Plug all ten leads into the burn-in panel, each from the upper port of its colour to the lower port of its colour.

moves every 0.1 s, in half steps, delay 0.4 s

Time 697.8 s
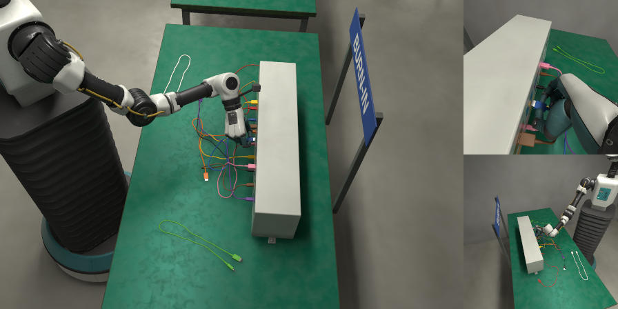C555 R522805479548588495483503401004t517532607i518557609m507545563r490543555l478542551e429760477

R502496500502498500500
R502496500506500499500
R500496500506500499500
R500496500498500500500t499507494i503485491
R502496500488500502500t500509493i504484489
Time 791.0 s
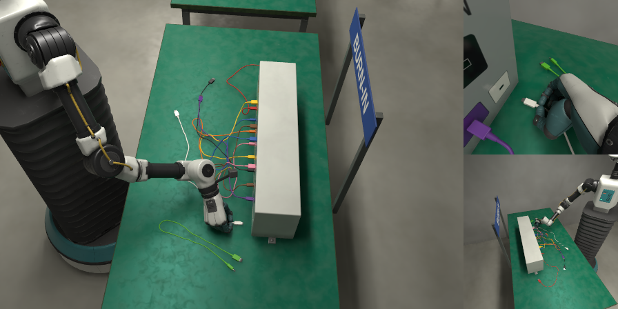C555 R507833412548588498496500400000t518536606i519552608m507544570r491540562l479539556e411759426

Rt499500500i499500500m500500502r500499501l500500501
Rt500497500i496503500m500500502
Rt500495501i498505500
Rt500488500i498514500m500500502r500500502l500500501
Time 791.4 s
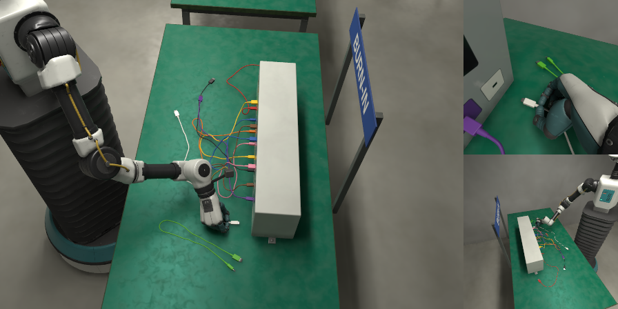C555 R504833412548587498496500400000t518536606i519552608m507544566r490541559l479540553e409759423

Rt499486502i497517500m500500504r500500502l501499503
Rt499486502i497516500m500500505l501498503
Rt499490500i498511499r500500502l500499504
R500492502498500502500t499499500i499503500m499500503r500500504
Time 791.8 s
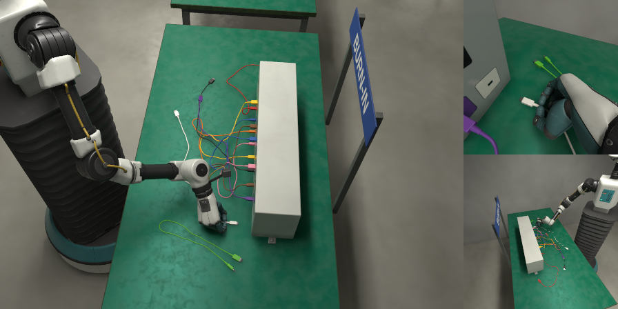C555 R502833412548587498496500400000t518535606i519553607m507544568r490540560l478541554e408759423

R502478502499500506500t499508498i501492498m499500500r500500502l500500501
R504466501500500510500t501518495i503483494m500500497r500501499l501501498
R504464501501502520500t502522492i504479491r500500497
R505472503502502524500t500499502i499502503m500500502r500500502l500500501
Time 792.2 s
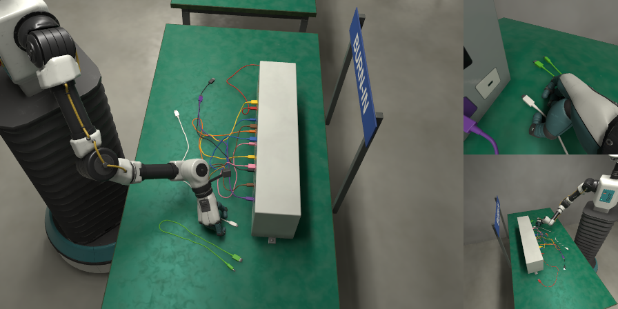C555 R502833412548587498496500400022t518521607i517571607m507544572r490540562l479539557e408758422

R505478503501502520500t500494503i499504504m500500503r500500502
R503484504500500514500t499488504i497512506
Rt500494502m500500501r499500501l500500501
R500494502
